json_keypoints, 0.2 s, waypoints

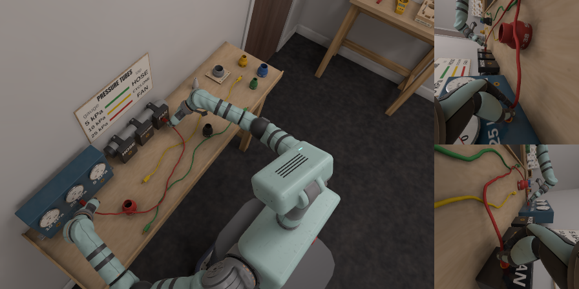R 674 -153 49, 58 7 -81, -13 99 0, 0, tips 14 34 104, 14 49 106, 5 38 52. L 623 337 49, 58 14 -80, -23 97 0, 0, tips 11 -33 104, 14 -48 105, 5 -37 53. Base. Camera 78 367 1214, 27 -43 -86, -76 -65 9
{"right": {"points": [603.7, -162.3, 145.7, 675.0, -163.3, 48.7, 672.4, -143.5, 48.6], "thumb": [14.5, 34.0, 104.5], "index": [14.2, 48.8, 105.8], "middle": [5.1, 37.6, 52.1]}, "left": {"points": [552.7, 319.5, 145.0, 620.4, 346.3, 49.2, 625.1, 326.8, 49.1], "thumb": [10.9, -33.1, 104.2], "index": [14.0, -47.9, 104.9], "middle": [5.0, -37.4, 53.1]}, "base": [0.0, 0.0, 0.000]}

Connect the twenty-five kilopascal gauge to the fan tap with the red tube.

{"right": {"points": [599.5, -162.0, 145.1, 670.7, -163.2, 48.1, 668.2, -143.3, 48.0], "thumb": [15.0, 54.4, 95.2], "index": [17.2, 26.8, 95.4], "middle": [5.0, 37.7, 53.0]}, "left": {"points": [549.3, 319.6, 144.8, 616.6, 346.1, 48.6, 621.3, 326.7, 48.6], "thumb": [15.2, -53.9, 95.3], "index": [17.3, -28.4, 95.9], "middle": [5.0, -36.9, 53.2]}, "base": [0.1, 0.0, 0.000]}
